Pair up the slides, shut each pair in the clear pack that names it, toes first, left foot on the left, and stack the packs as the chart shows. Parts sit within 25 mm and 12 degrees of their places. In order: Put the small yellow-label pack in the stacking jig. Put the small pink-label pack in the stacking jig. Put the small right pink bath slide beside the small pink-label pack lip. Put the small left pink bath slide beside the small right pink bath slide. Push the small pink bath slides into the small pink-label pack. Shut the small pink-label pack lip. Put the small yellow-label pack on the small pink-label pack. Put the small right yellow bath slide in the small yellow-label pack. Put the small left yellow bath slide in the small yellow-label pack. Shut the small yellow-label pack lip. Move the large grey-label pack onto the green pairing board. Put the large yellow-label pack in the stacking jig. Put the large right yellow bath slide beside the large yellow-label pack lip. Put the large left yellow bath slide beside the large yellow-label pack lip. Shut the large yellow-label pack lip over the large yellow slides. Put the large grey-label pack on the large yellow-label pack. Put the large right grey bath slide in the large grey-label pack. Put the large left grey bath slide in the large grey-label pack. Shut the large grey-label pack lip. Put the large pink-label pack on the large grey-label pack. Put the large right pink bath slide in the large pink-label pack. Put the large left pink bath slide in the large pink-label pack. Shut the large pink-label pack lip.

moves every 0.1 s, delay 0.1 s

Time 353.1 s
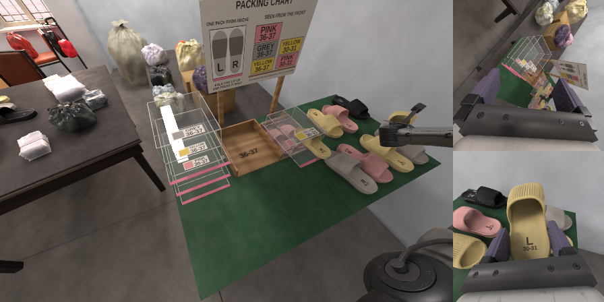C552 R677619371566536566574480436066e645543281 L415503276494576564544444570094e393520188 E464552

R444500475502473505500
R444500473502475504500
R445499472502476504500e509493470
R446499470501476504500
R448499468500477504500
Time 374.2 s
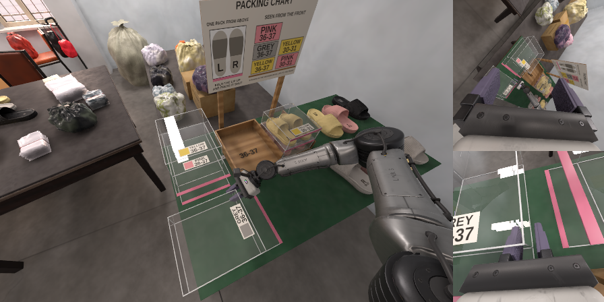C552 R506653312425557467461501592024e614587318 L415503276494576564545444570094e394520188 E464552

R523478510499500498505
R508471504496499495500
R492464499493499491510
R478461495490499486500e480481516
R469461492488500481500
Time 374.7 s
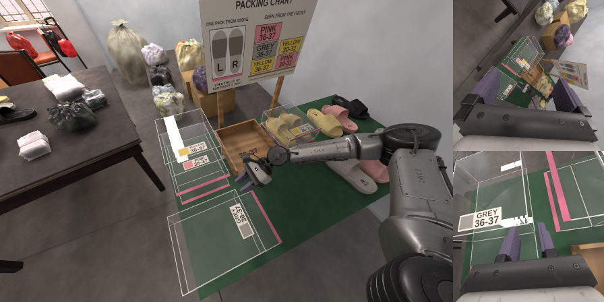C552 R512639315429561463460509591034e619580316 L415503276494576564544444570094e393520188 E464552

R464466492490504475500
R462473494493508471500
R462477498498513471500
R463480502502517473500
R464482505506521476500e442460509
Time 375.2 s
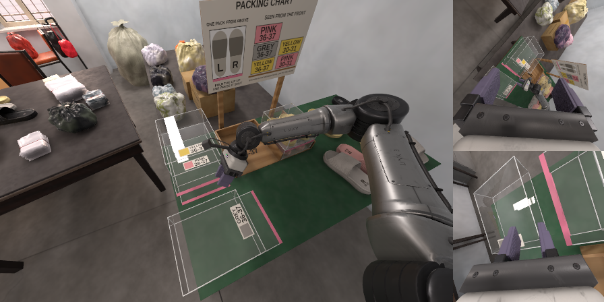C552 R493622312458581459482537591034e593566329 L415503276494576564544444570094e393520188 E464552

R465483506510523480500e443457502
R465483506512525484500e446458496
R466483507513528488500
R467482506514529493500
R468483505515529496500
